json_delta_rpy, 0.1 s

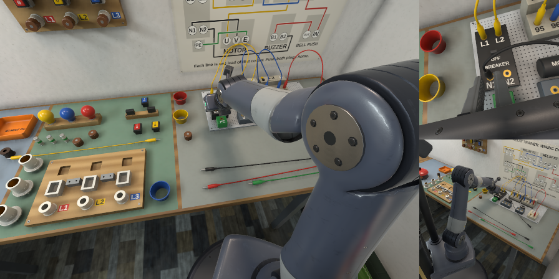R 513 333 72, 53 35 -77, 55 -83 0, 17. Base. Head 20 52. Camera 11 180 545, 58 21 -79, 34 -94 0

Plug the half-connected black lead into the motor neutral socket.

{"arm": {"position": {"x": -3.7, "y": -5.8, "z": 10.6}, "rotation": {"roll": -0.2, "pitch": 0.5, "yaw": 0.5}}}
